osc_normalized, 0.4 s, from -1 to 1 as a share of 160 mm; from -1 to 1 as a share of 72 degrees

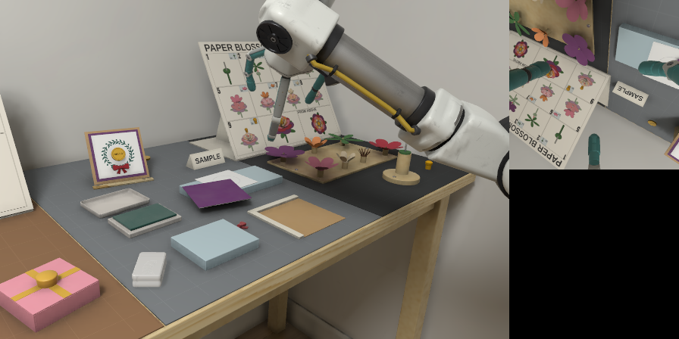R 556 -193 170, 54 -49 -69, 50 84 -21, 114, tips 0 -63 200, 55 32 199, -55 32 199. Base. Camera 44 435 329, 63 -70 -33, -73 -68 4

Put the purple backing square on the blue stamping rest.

[0.062, 0.328, -0.136, -0.171, 0.218, 0.387, -0.30, 0.000, 0.000, 0.000, 0.000, 0.000, 0.000, 0.000, 0.000, 0.000, 0.000, 0.000, 0.000]
